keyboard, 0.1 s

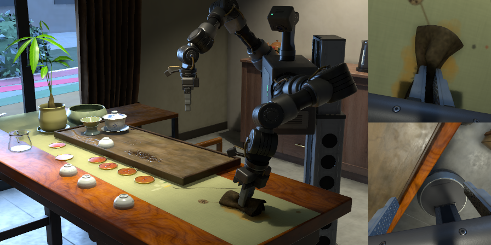R 13 484 2108, 0 100 0, 4 0 100, 110. L 177 636 1466, -21 95 23, 74 0 68, 13. Camera 651, 0 26 97, 100 1 0

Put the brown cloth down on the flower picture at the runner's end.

L> x6
